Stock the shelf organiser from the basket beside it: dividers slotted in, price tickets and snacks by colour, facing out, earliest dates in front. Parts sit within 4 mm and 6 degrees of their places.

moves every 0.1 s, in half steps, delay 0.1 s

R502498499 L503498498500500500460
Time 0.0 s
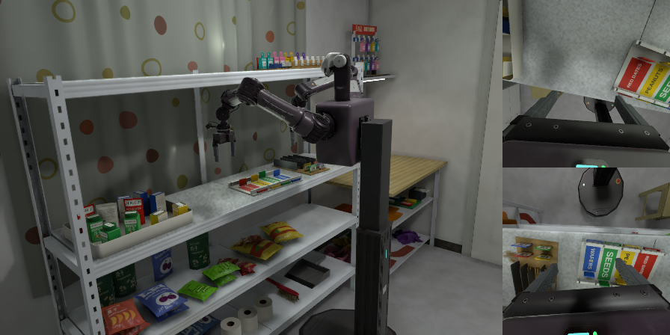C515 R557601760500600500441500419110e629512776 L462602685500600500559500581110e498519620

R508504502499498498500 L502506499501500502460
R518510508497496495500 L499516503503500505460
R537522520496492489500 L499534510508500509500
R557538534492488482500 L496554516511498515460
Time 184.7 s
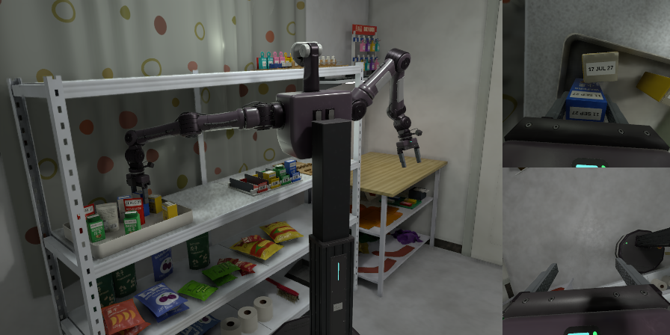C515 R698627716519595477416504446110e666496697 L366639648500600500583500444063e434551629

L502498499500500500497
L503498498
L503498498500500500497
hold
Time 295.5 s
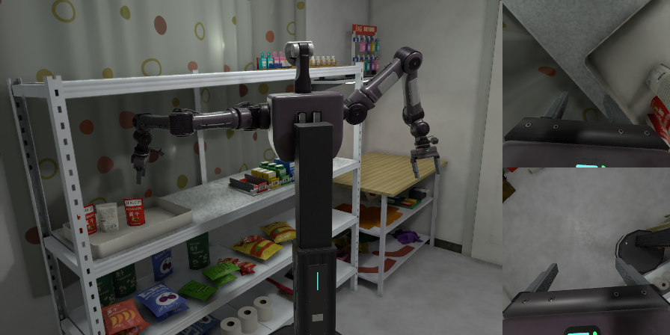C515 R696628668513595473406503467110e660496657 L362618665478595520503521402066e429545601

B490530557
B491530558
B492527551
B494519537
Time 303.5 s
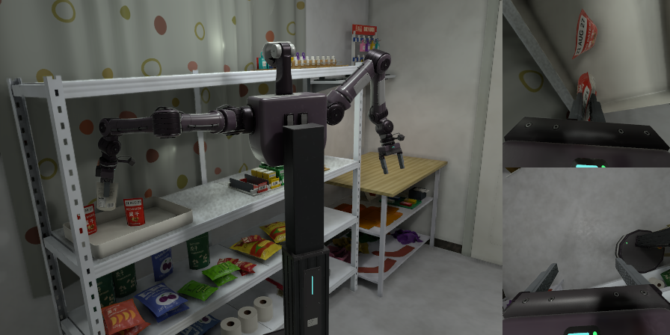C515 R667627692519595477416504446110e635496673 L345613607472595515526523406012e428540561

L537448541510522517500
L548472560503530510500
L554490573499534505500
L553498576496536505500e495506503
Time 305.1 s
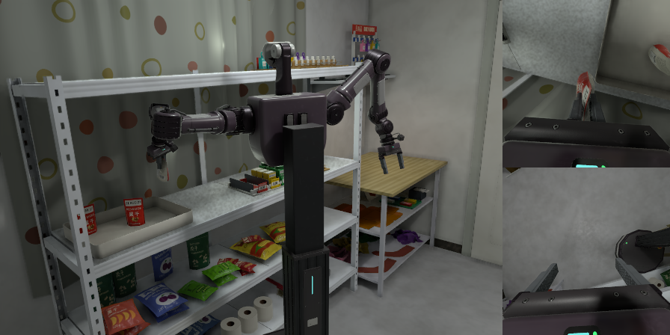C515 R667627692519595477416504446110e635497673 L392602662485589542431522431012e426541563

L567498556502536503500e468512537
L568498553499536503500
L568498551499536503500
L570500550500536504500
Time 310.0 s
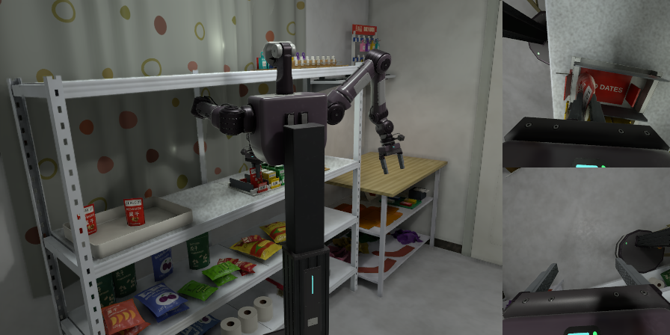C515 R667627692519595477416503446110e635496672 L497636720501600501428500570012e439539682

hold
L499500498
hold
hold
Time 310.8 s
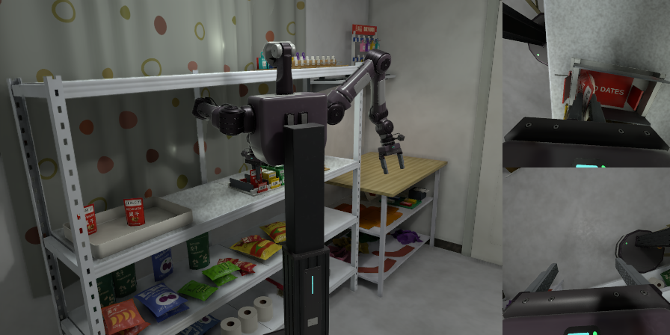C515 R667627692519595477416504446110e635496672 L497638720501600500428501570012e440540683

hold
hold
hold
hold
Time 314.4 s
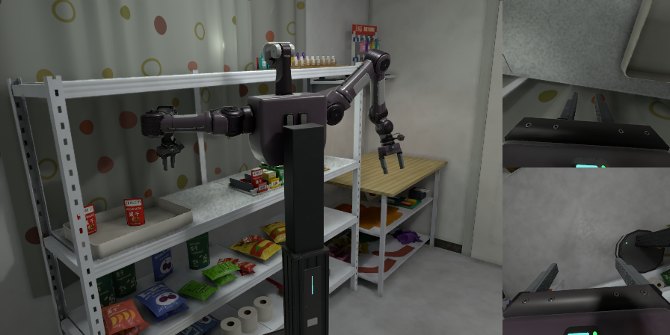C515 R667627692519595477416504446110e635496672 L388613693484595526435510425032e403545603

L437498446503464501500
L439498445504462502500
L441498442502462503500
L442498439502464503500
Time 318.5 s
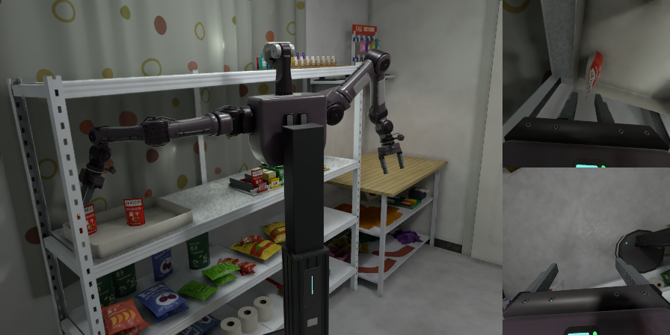C515 R667627692519595477416504446110e635497673 L322622602462590481576519438032e412549580

L501558502495500475500
L500558500496500477500
L502544499498500485500
L503526498500500493500
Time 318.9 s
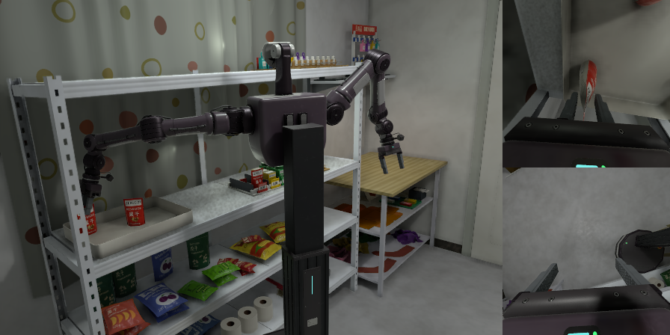C515 R667627692519595477416504446110e635497673 L322635602478595477578503437032e405549597

L504510495
L504500495500500500500
hold
hold
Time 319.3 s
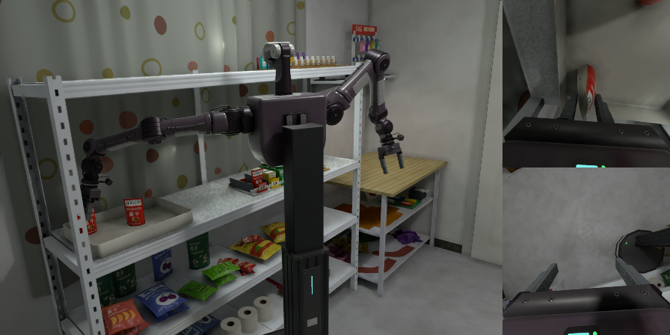C515 R667627692519595477416504446110e635497672 L322639602481596477578500437032e403550601

hold
hold
hold
hold
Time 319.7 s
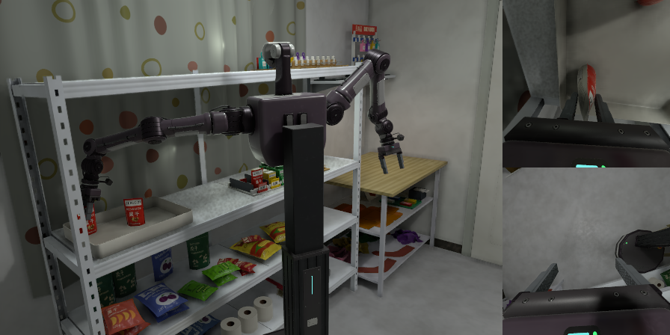C515 R667627692519595477416504446110e635497673 L322639602481596477578500437032e403550602

hold
L503498501500500500497
hold
hold
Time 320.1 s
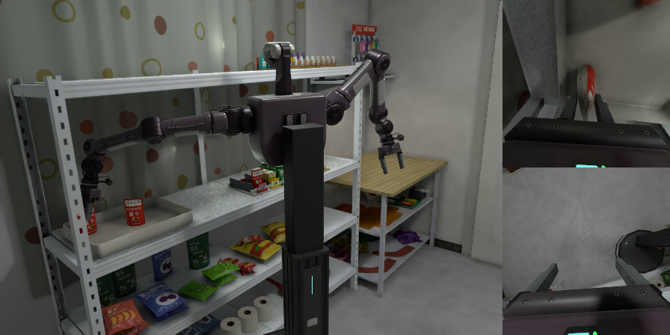C515 R667627692519595477416504446110e635497673 L322639602481596477578500437032e403550602

hold
L503498498500500500497
hold
L503496498500500500497
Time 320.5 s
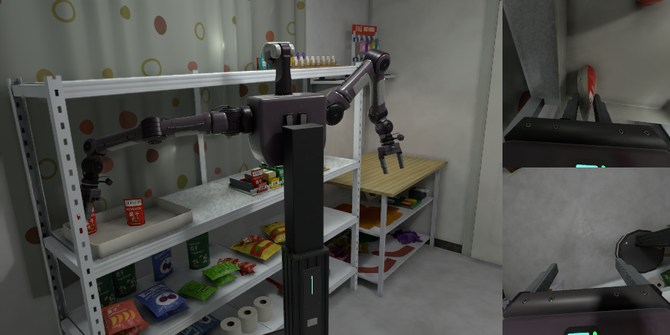C515 R667627692519595477416504446110e635497673 L322639602482596477578500437026e403550602

hold
L502498499500500500497
hold
L502498499500500500497
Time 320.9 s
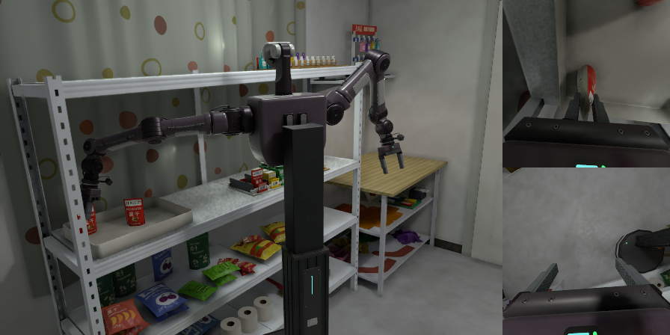C515 R667627692519595477416504446110e635497673 L322639602482596477578500437021e403550602

hold
L503498498500500500497
hold
L503498498501500502497
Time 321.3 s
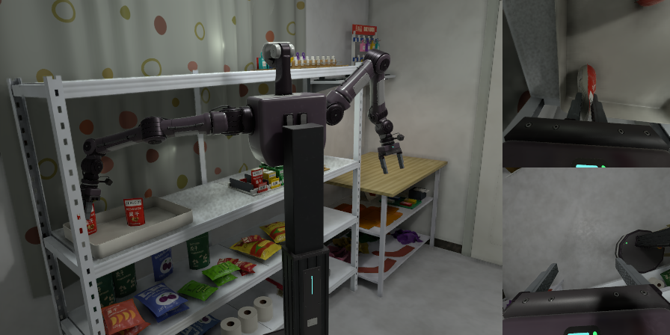C515 R667627692519595477416504446110e635497673 L322639602482596477578499437016e403551603

hold
L502496499
L502496499500500500497
hold
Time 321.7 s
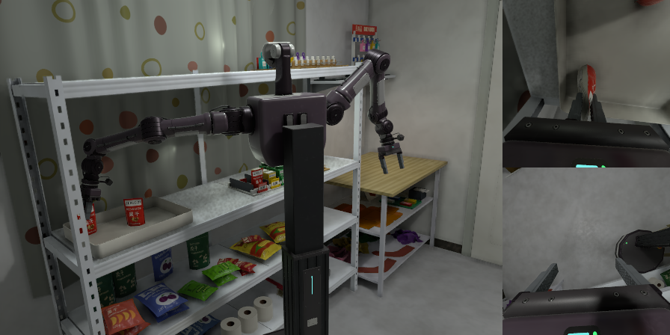C515 R667627692519595477416504446110e635497672 L322639602481596477578500437014e403550602

hold
hold
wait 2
L505496497
hold
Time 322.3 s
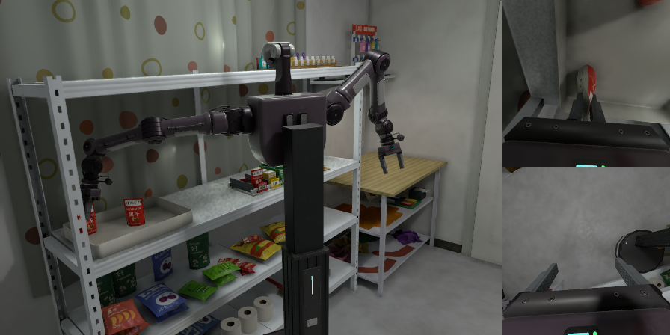C515 R667627692519595477416504446110e635497672 L322639602481596477578500437012e403550602

hold
L502498499
L502496499
L503488498501500502500
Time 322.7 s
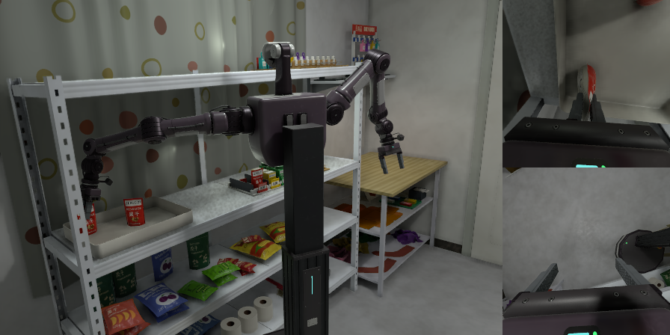C515 R667627692519595477416504446110e635497672 L322638602481596477578500437012e403550601

L505476497505500504500
L509464495511500512500
L509454492517500518500
L510446490521500520500e548504403
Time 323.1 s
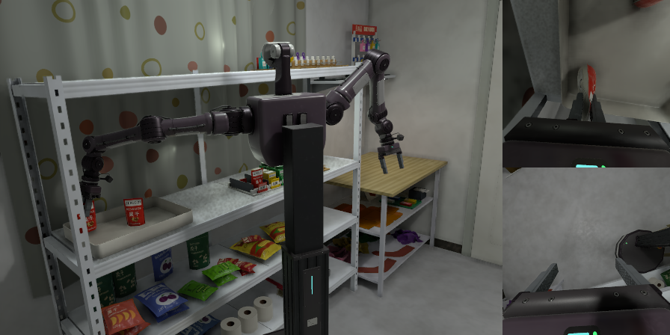C515 R666627692519595477416504446110e635497672 L322634602477596481578506437012e406549593

L511442491524500521500e550514411
L510442494524500521500e554516421
L509438492521500520500e553512432
L508438493521500520500e552516442
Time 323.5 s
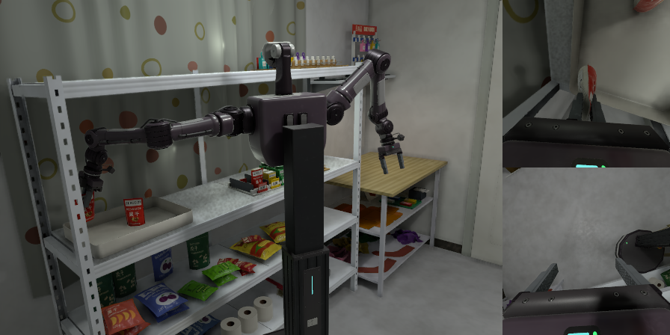C515 R667627692519595477416504446110e635497673 L324622600462593497575528440012e417551572

L508440493521500520500e553520448
L511438496522500522500
L516438504522502522500
L532448528515504519500
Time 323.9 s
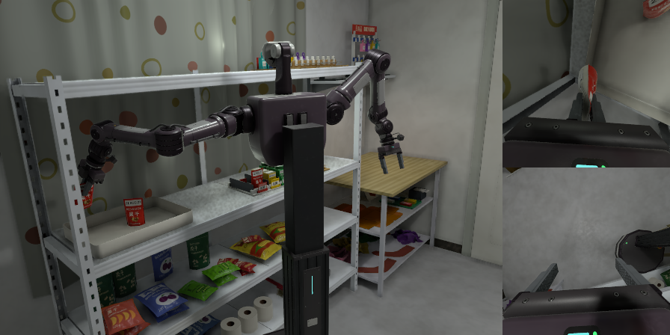C515 R667627692519595477416504446110e635496673 L326608599448585511569550447012e429555560

L547456554509504516500
L558474573500502512500e520516491
L561490582491502508500e503506498
L563498586490504503500e490498506
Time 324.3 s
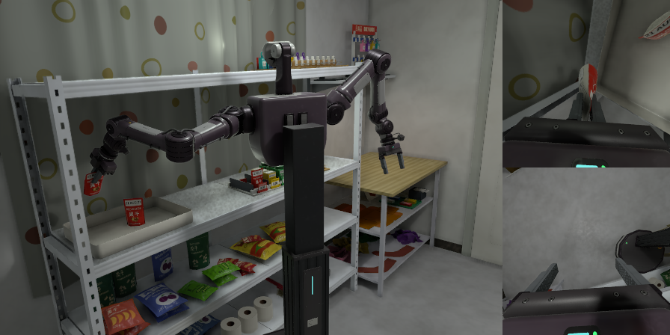C515 R667627692519595477416504446110e635497673 L335599609438577518561561449012e437558555

L563500586494506501500e483496510
L565500585499508498500e479496512
L568500583504512495500
L568500583508512493500e479476512
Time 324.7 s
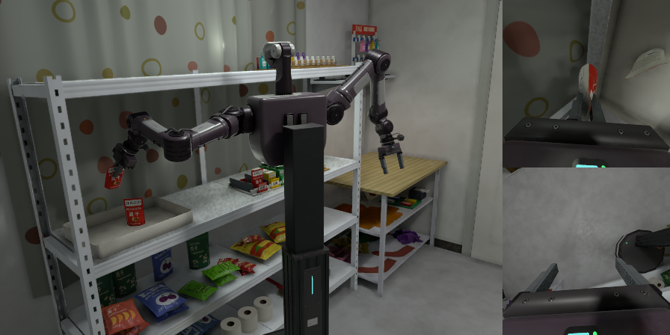C515 R667627692519595477416504446110e635497673 L349599629438576517557559444012e434558557

L569500585508512491500e472470516
L572500585507514489500e469468518
L572500585507514489500e466478524
L571500584507512489500e462484534
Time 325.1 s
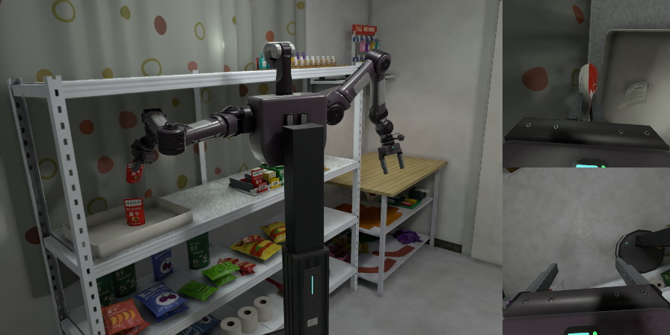C515 R667627692519595477416504446110e635497673 L365599648445579527556559441012e428552560

L570498582507512489500e460478539
L571500584506514487500
L573500583505514485500
L574498580506512487500
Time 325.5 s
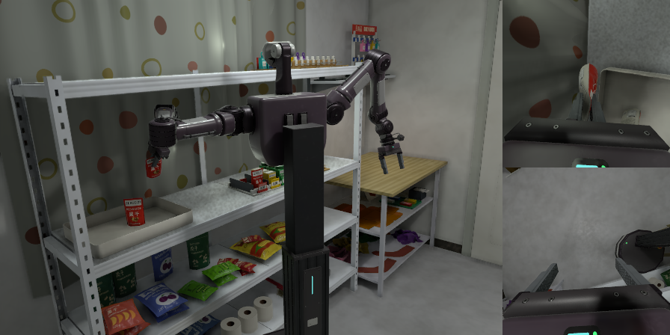C515 R667627692519595477416504446110e635497673 L381600667455582536555557439012e419548569

L574500580505512488500
L575500579502514487500
L575498579502514487500
L574498577502512487500
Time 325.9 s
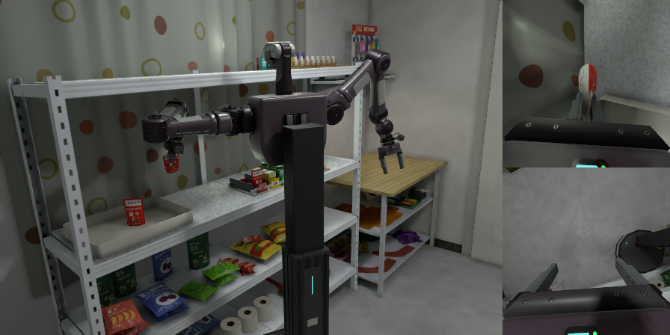C515 R667627692519595477416504446110e635496673 L397600685467585542554553435012e409546584

L575500574501512486500
L567500568500514479500
L554500557498516473500
Re500500500 L539500544498516469500e493492541
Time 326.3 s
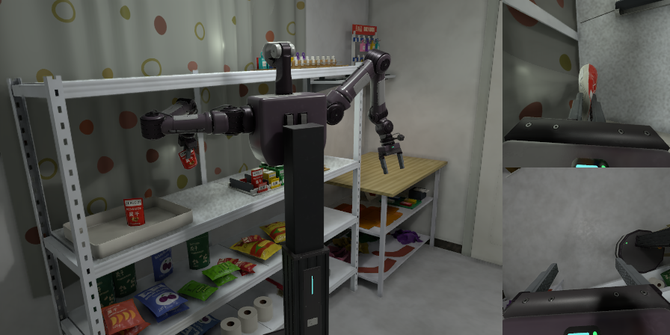C515 R667627692519595477416504446110e635496673 L413600703482588544554546430012e403546603

L530500536497514467500
L523500533494514466500
L521504529493514467500
L522504531493514467500
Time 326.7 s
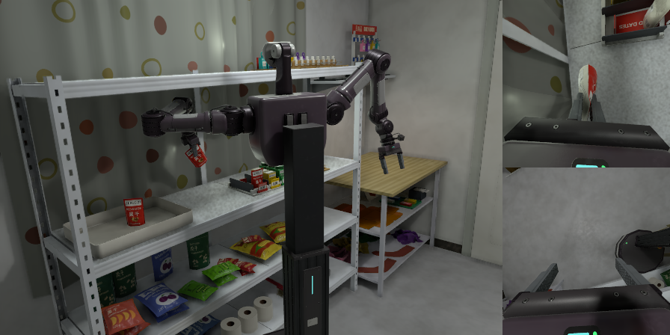C515 R667627692519595477416504446110e635496672 L421601712509591541555530422012e402545611

L524504530493514467500
L524504530493516467500
L530506531492516470500
L543506542490514478500
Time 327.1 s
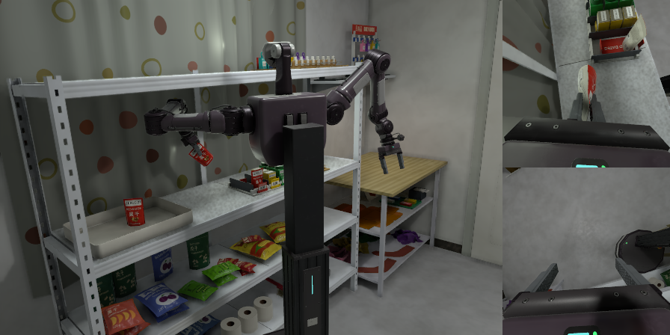C515 R667627692519595477416504446110e635496672 L426602720536587533551511415012e402546622

L554506550489512488500e517482589
L551514540488508507500e519470577
L537522525489502525500e523470563
L525530511487500530500e523468556
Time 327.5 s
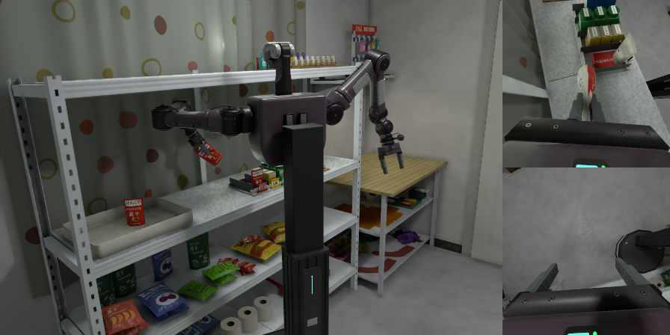C515 R667627692519595477416504446110e635496672 L436605730546586522544499410012e405543640

L514534504486500529500e524472553
L507534500487500526500e527472551
L505534501489500525500e527476547
L503526501492500518500e524482537
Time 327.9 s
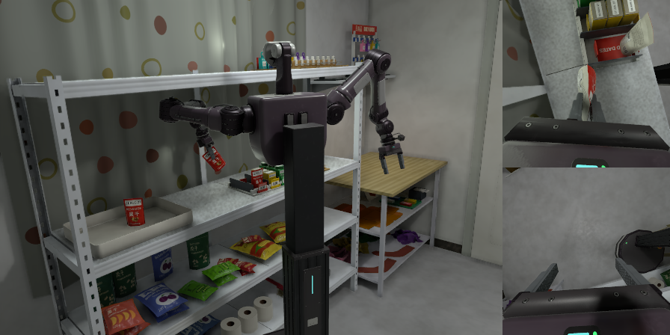C515 R667627692519595477416504446110e635496672 L441612732526596512543499410012e410536651

L501516497495500512500e517488525
Le510492513
L500500496
hold
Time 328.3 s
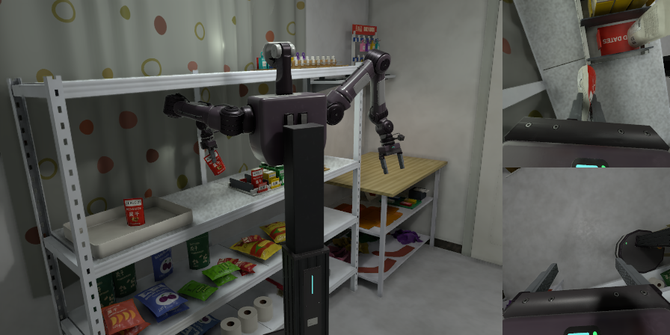C515 R667627692519595477416504446110e635496672 L441617733516598508543500410012e413533656

hold
hold
hold
L498500497
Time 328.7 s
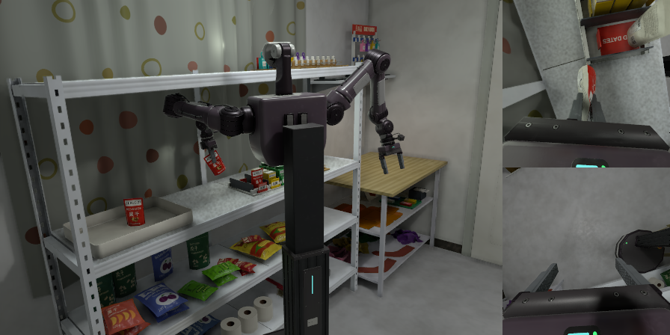C515 R667627692519595477416504446110e635496672 L441617732516598508543500410012e413533656

L495500496
hold
hold
hold
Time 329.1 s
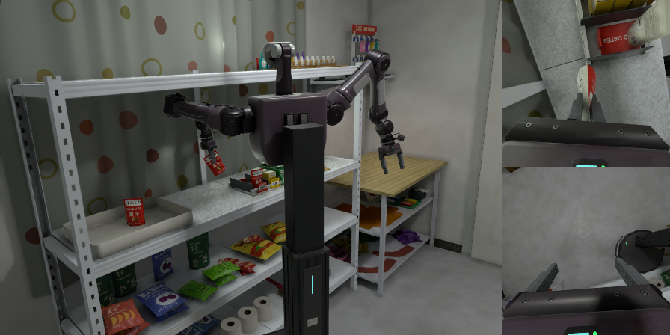C515 R667627692519595477416504446110e635496672 L441617733516598508543500410012e413533656

hold
B500497502
B498488506
B496475513
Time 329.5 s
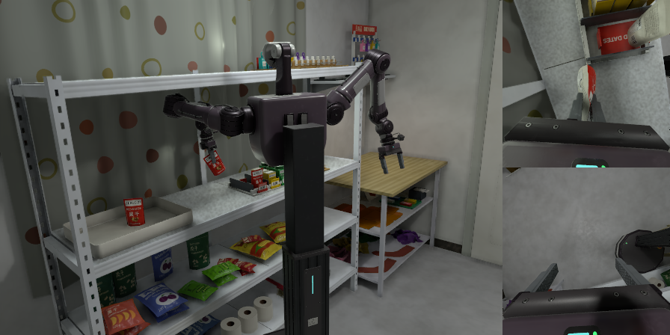C515 R667627693519595477416504445110e635496673 L441617732516598508544500410012e414533656

B495464519
B494456523
B493452524
B494453524
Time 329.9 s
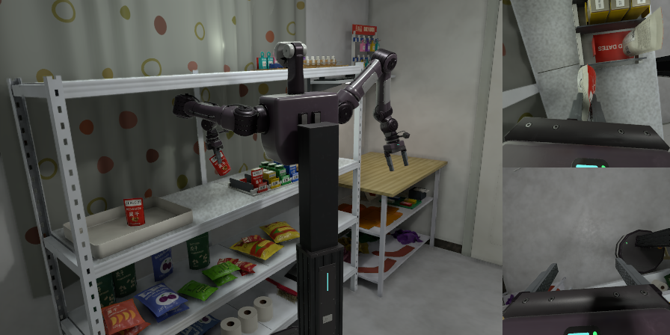C515 R679627705521595478420504440110e647497681 L451617730516598509549500413012e426533653

B495459522
B496468517
B497479511
B498490506
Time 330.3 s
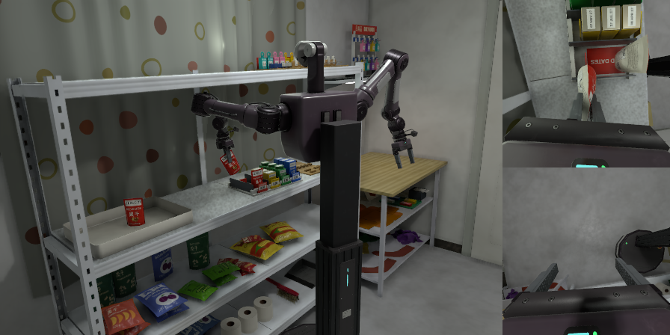C515 R692628718522595479424503436110e661496693 L462617730514598510554500416012e443533650

B498493504
B496485508
B492472515
B489461521
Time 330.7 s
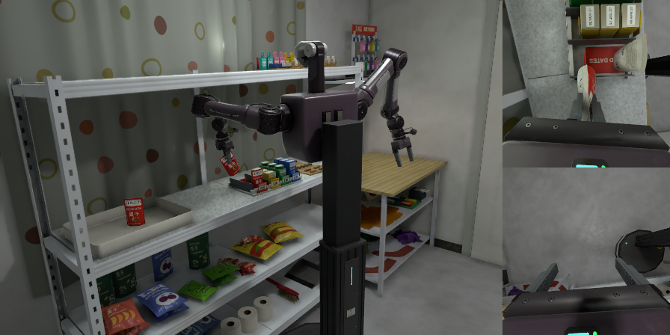C515 R692626721523595480425505434110e665496697 L462618727515598510556500417012e447533649

B488455523
B487453524
B488455524
B490461521
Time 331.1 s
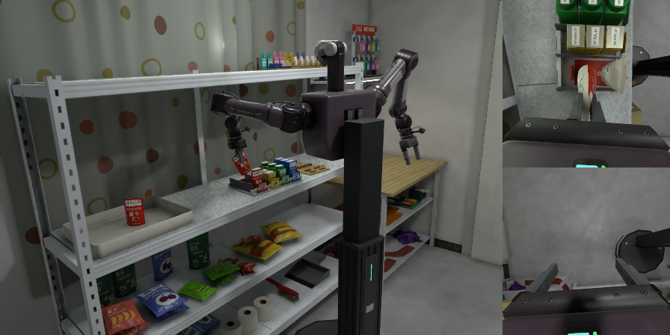C515 R709628736523595481430503429110e679497708 L480616726513598511562500421012e466533645

B492471516
B495484509
hold
hold
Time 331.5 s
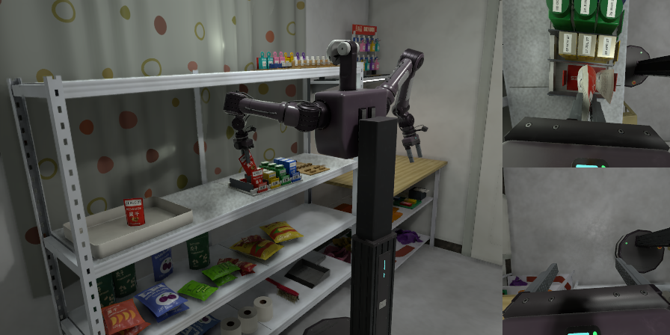C515 R715628745524595482433503426110e688496717 L486617725513598512565500424012e479533643

hold
hold
hold
hold
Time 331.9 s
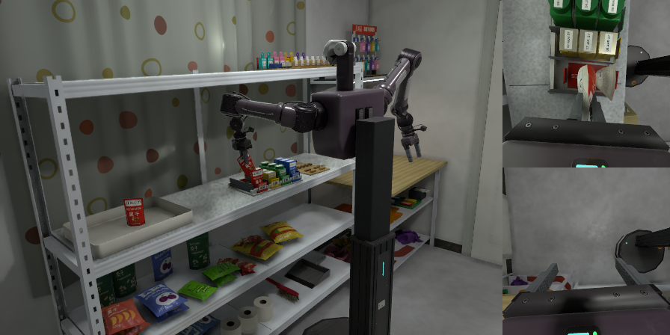C515 R713627744525595483433504426110e688496717 L484617724514598512565500424012e478533643

hold
hold
hold
hold
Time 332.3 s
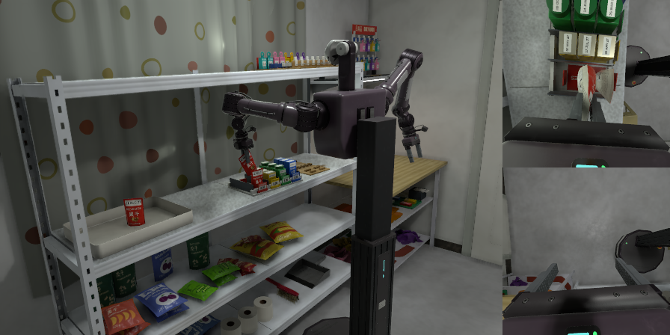C515 R715628744524595482433503426110e688496717 L486617725513598512565500424012e478533643

hold
hold
hold
hold
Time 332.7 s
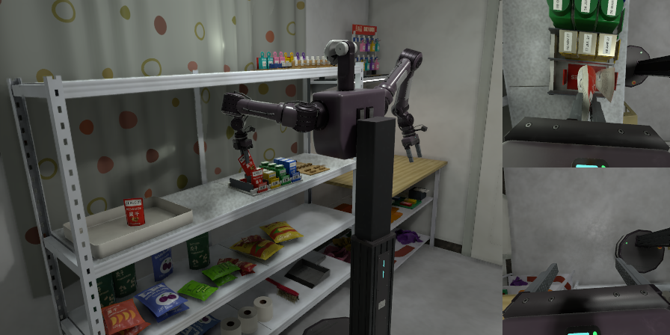C515 R714627744525595483433504426110e688496717 L485617724513598512565500424012e478533643

L501498497
hold
L501500497498500504500
L502502499495500507500
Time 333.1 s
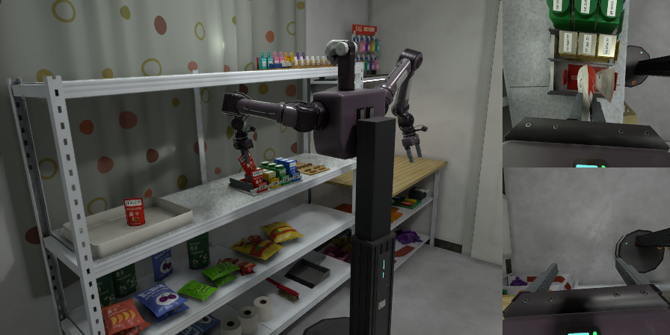C515 R714627744524595483433504426110e688496717 L485617725513598511565500424012e478533643

L503502501493502508500
L504504500493502511500e514486533
L504508500491502512500
L503514501489500513500e521488545
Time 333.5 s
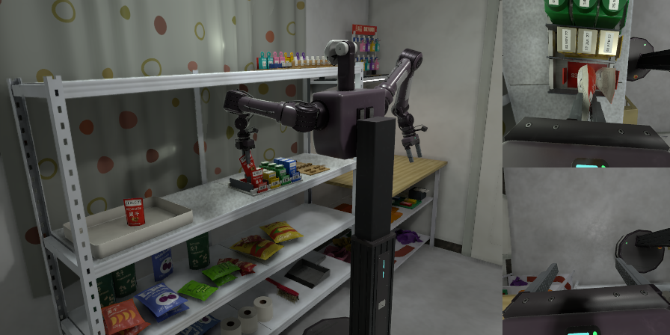C515 R714627744524595483433504426110e688496717 L486618725505600506564501423012e480531648

L503530501487500517500e527492556
L506542503483500519500
L508550502483500519500
L506550503483500519500
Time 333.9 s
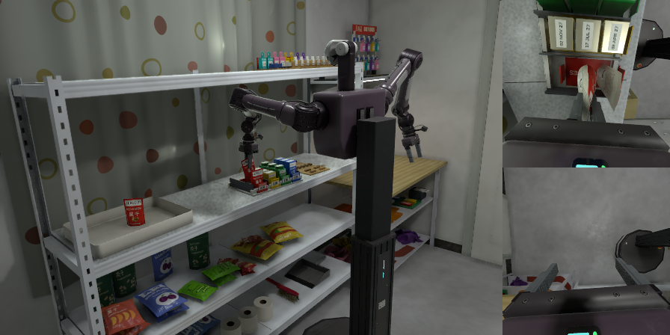C515 R714627744524595483433504426110e688496717 L487626727493600494564500423012e486530660

L504540500487500517500
L504530500491500512500
L503520498493500508500
L501514497495500507500
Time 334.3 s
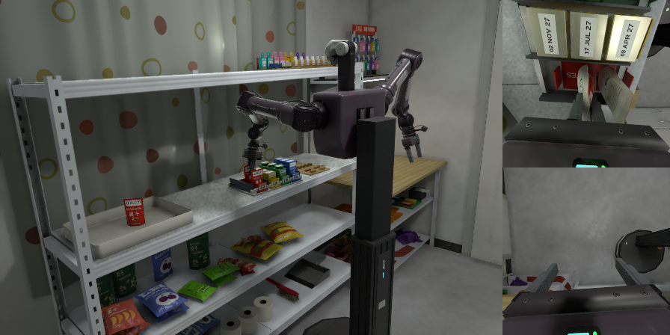C515 R714627744524595482433504426110e688496717 L489635728482597484564500423012e493535671

L501512497497500506500
L502510499496500505500
L501504497
hold
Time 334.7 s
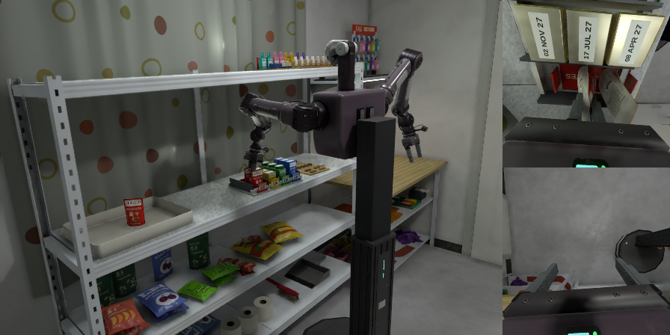C515 R714627744524595483433504426110e688496716 L489637728477596481564500423012e496537675

hold
R500498496
hold
hold
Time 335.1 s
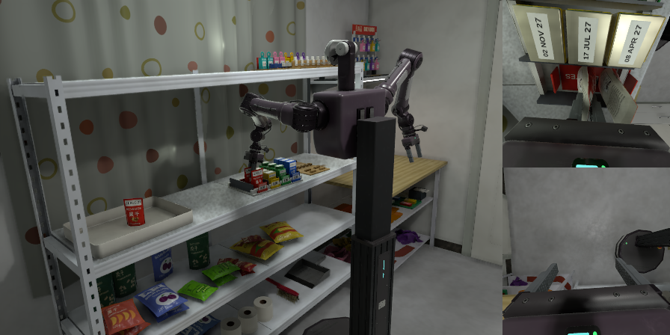C515 R714627744524595483433504426110e688496716 L489637728477596481564500423012e496537675

L501500497500500500520
hold
hold
hold
